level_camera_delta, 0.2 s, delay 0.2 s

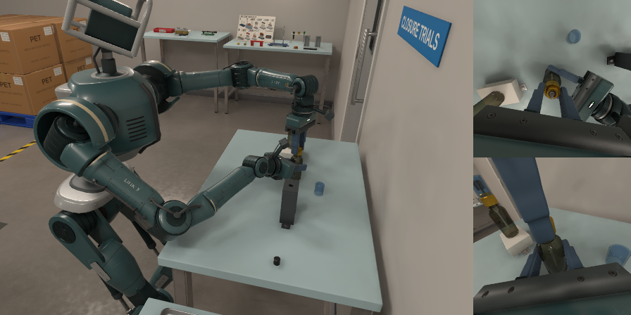R 216 552 988, 73 30 61, 64 1 -77, 39. L 209 490 984, 0 100 0, -63 0 -77, 29. Base. Camera 1456, 1 47 88, 100 -2 0

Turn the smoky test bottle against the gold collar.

R500500500500500500492 L500500500500500500511 B500500500
